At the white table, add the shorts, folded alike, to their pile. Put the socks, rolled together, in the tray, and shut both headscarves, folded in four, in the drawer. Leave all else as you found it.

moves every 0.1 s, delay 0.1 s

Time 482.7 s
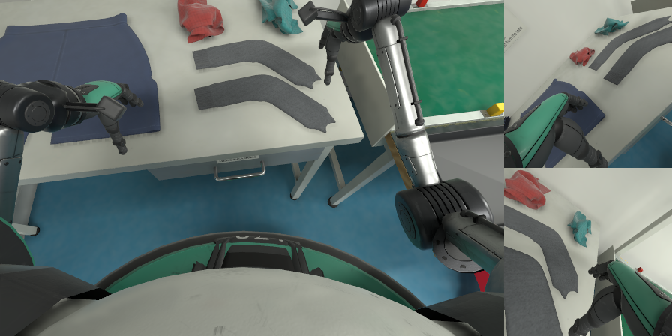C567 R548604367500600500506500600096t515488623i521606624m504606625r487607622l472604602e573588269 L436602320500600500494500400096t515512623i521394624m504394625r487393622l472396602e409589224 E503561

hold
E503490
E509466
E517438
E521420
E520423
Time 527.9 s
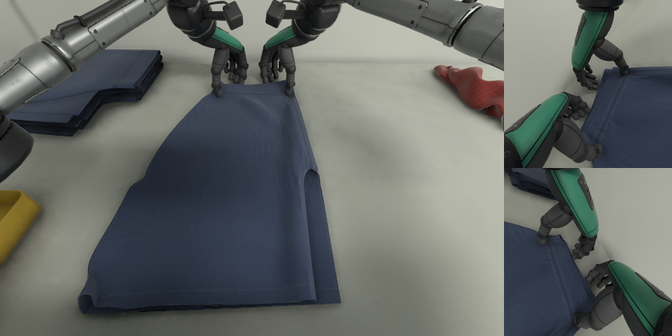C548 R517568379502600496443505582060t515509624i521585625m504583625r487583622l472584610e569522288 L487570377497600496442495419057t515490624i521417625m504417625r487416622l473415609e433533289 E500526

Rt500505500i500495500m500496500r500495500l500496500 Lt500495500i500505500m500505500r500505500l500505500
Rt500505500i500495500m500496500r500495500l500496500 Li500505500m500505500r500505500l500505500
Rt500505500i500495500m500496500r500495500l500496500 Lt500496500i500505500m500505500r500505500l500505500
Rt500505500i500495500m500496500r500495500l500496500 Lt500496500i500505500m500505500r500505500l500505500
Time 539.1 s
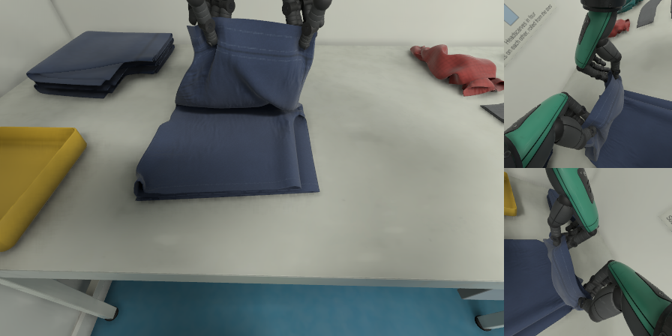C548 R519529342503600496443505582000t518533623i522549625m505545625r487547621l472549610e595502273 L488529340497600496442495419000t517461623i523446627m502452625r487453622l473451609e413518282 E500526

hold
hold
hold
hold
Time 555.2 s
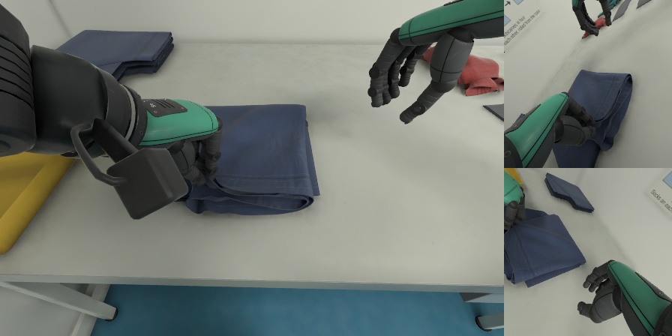C548 R549542317500600500451500587026t514526625i520567625m504567626r487568621l472570609e624516242 L484560301500600509442507419000t515460625i521449626m504450625r488453622l472451609e388532261 E500526

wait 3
Lt504466483
Lt503476489i498513494m501503497r499495500l499495500
Lt501496497i500497499m500492499r500490500l499489501
Lt501511500i500487500m501489500r499482500l500483500
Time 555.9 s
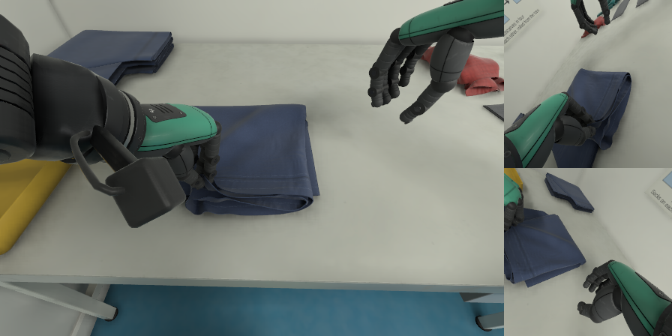C548 R549542317500600500451500587026t514526625i520567625m504567626r487568621l472570609e624516242 L484561301500600509442507419000t514460625i521449626m504450625r487452622l472450609e388533261 E500526

Lt501515500i501485499m500487500r500486500
Lt501516500i500486499m500487500r500490500l501494499
Lt500507500i500494500m500494500l501496500
Lt500501500i500499500
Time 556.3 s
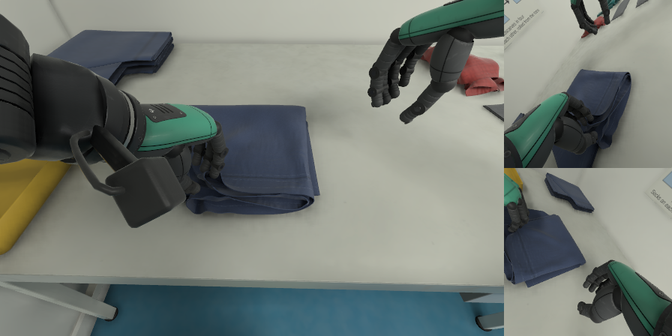C548 R549542317500600500451500587026t514526625i520567625m504567626r487568621l472570609e624516242 L484561301500600508442507419022t515472624i521434625m504435625r487435622l472434609e388533261 E500526

Ll500497500
Li500501500
Lm500501500
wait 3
R499500502 L496500496498500500500
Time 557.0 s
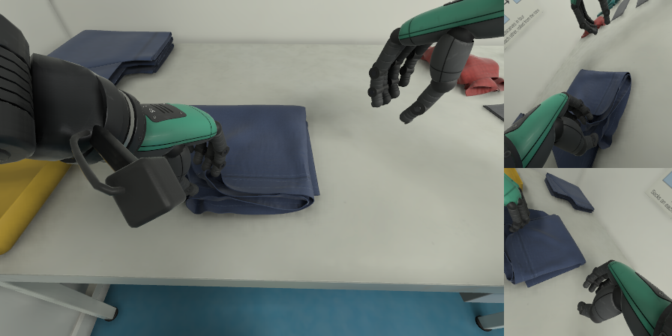C548 R549542317500600500451500587026t514526625i520567625m504567626r487568621l472570609e624516242 L484561301500600508442507419024t515473624i521433625m504434625r487433622l472431609e388533261 E500526

R497500504500501500500 L493500491496500500500
R495500507500503500500 L489497488494500500500
R494499508500504500500 L488492488494500500500
R494499509500504500500 L489484494
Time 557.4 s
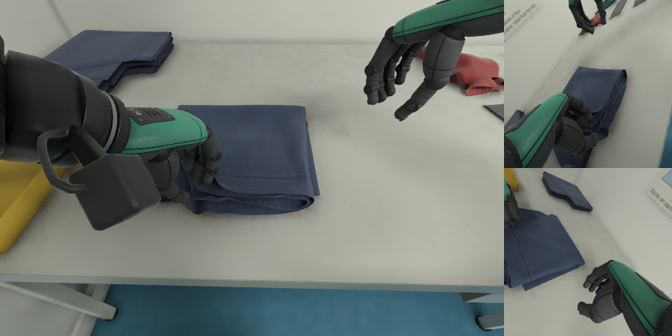C548 R548542319500600500453500588026t514526625i520567625m504567626r487568621l472570609e623515244 L481560297500600503442502418024t515473624i521433625m504434625r487433622l472431609e386532258 E500526

R494500509500504500500 L491479501498501501500
R494500510500503500500e494492508 L493481512e500492501
R494500510501504500500 L493487521500501500500e502494502
R494499510501504499500 L493491527500501500500
